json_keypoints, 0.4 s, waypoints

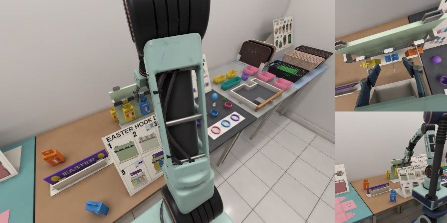R 550 -134 237, 33 1 -94, 0 -100 -1, 78. Base. Camera -12 89 694, 60 -40 -70, -55 -83 0
{"arm": {"points": [509.4, -135.3, 349.6, 549.5, -85.6, 236.9, 549.6, -183.3, 236.1]}, "base": [0.0, 0.0, 0.000]}

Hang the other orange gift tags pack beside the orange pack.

{"arm": {"points": [506.9, -54.2, 378.6, 544.5, -4.6, 265.0, 544.8, -102.3, 264.5]}, "base": [0.0, -0.2, 0.000]}
